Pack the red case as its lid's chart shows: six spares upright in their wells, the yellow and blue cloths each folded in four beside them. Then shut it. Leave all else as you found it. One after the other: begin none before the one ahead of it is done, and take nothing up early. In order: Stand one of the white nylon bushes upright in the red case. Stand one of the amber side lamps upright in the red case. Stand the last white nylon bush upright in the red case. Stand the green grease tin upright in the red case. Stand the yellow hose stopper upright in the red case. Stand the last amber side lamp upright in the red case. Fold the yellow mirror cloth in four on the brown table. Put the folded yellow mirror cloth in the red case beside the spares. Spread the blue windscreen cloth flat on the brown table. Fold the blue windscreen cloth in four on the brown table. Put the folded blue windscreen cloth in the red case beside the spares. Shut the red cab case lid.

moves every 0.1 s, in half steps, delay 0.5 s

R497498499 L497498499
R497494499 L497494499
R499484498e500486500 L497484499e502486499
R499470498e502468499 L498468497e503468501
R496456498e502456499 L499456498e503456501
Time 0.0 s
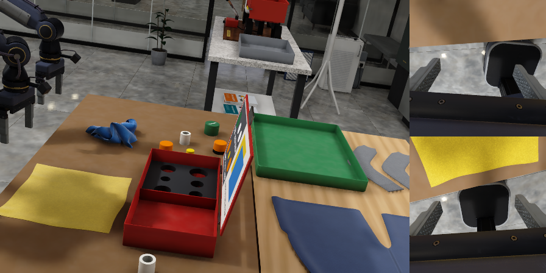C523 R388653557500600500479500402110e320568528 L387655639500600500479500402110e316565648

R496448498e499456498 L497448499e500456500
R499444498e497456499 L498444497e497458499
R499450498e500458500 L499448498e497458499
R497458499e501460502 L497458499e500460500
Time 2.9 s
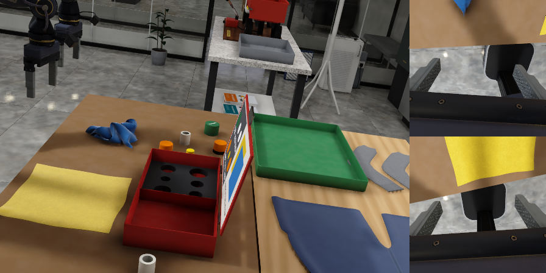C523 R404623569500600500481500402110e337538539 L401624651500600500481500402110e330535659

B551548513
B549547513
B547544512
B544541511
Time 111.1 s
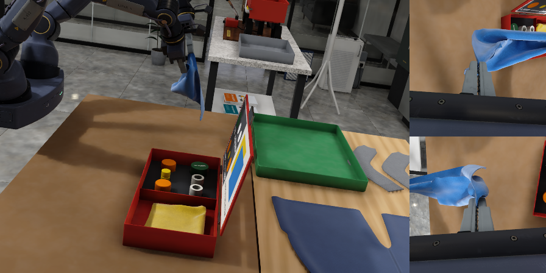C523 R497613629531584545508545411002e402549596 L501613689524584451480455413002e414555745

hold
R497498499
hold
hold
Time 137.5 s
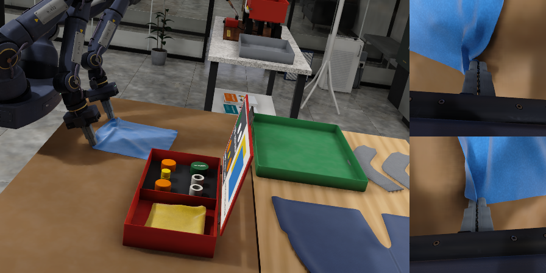C523 R427689632541591504591459494001e403569669 L432689696540591489409541506002e428574746

hold
L499500498
hold
hold
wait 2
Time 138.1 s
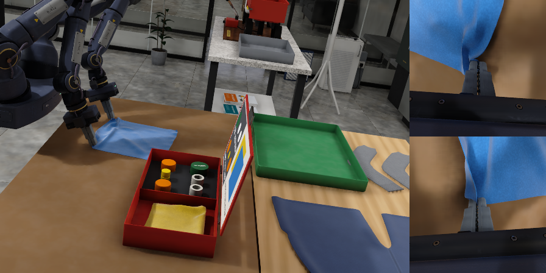C523 R427689632541591504591459494001e403568668 L432689696540591489409541506002e427574746

R494496494501500502521 L493494504501500502520
R488492489499500503500 L490490511502498503500
R485488484 L488488515502498503500
R488486486498502504500 L490488514502500503500
R494480487498502508500 L494480513504500507500
R498474489499500510500 L498474508504500509500
R503470493500500512500e482440440 L504470502502500511500e461436473
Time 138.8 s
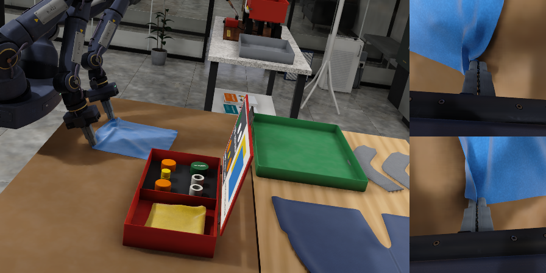C523 R427689631540591505591460494001e403568668 L431689696540591490409540506002e427574746

R506470498500500512500e480438432 L507470500503500512500e457434464
R509470499500500512500e481440412 L509468499503500512500e458440465
R508470497500500512500 L509468499502498511500e459450470
R507472500500500514500 L511466498502498511500e462458479
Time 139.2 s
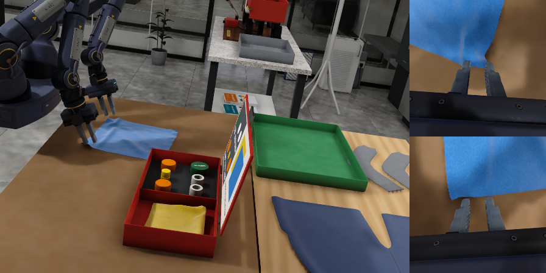C523 R425686629537593503593463494022e402563663 L430686699536593492407537506022e423568746

R512472500499500513500 L512468497502500511500e471472495
R523468495499500506500e492490324 L517472496501500509500e480488513
R526466495499502506500 L520474494501500509500e488498525
R520470501498500508500 L521472499501500509500e493504526
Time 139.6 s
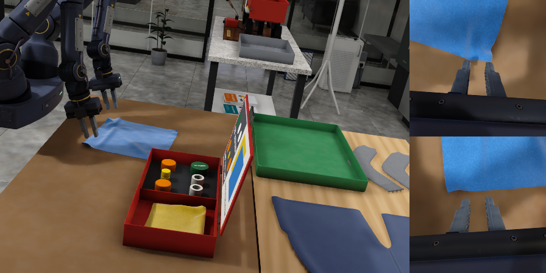C523 R426680628529596504596471494022e398550648 L431680700528596494404529507022e415555740

R521472503498500508500 L521472499501500509500
R521474503501500509500 L522472497503500508500
R537468502499500510500 L538468492504500509500
R564456503499500513500 L563456487503500512500
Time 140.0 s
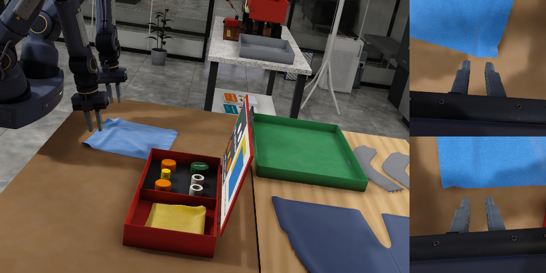C523 R430674627522598503597479493022e396542612 L435673699521598495403522507022e408548739

R585446506498500516500 L581446485503498515500
R587446505498500516500 L584444483503500515500
R577450505499500513500 L577450486503500512500
R560460504499500510500 L560460489504500509500
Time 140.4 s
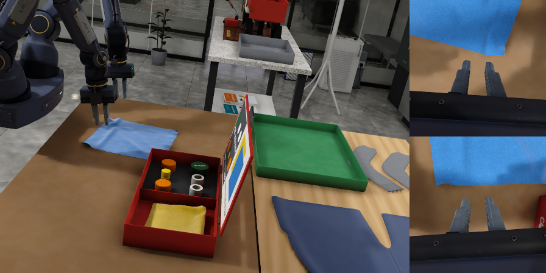C523 R435667628515599502599485493022e394543599 L440667699515599496401515507022e406549744

R537474502499500506500 L536474493
L514490496501500502500
hold
hold
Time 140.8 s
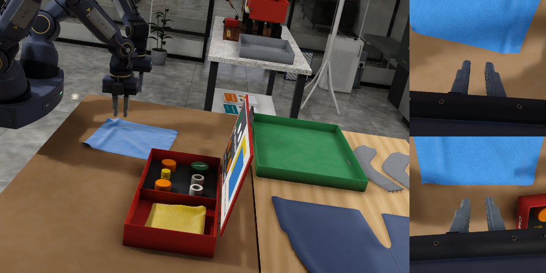C523 R451657628505600501600495493022e398547595 L456657695505600498400505507022e411553745

hold
hold
R496516501500502500533 L497520499500502500533
R491536501500504500500 L497542499
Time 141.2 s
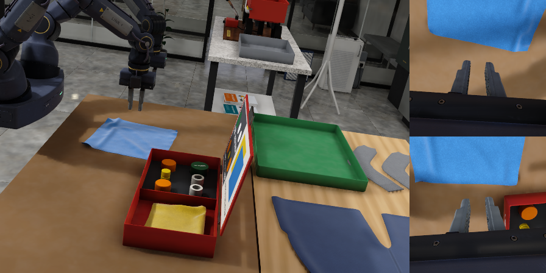C523 R460651629500600500600500493022e403550596 L465651694500600500400500507022e415556743

R488554500500504500500 L497554499500504500500
R486564497500506500500 L497554499
R483570497500506500500 L494554499500504500500
R484568501499506498500 L497552499500506500500
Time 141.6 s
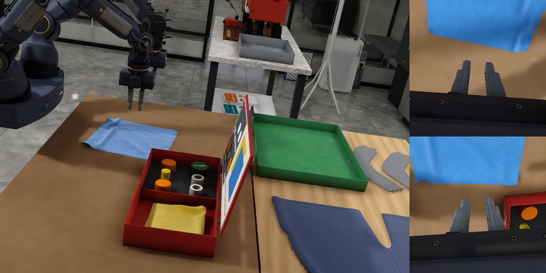C523 R460652629500600500600500493022e403550596 L465652694500600500400500507022e415556742

R484570501499506498500 L497552499
R484570501500506500500 L497554499499504498500
R484568498500506500500 L496552498499504498500
R487564499500506500500 L497552499502504499500
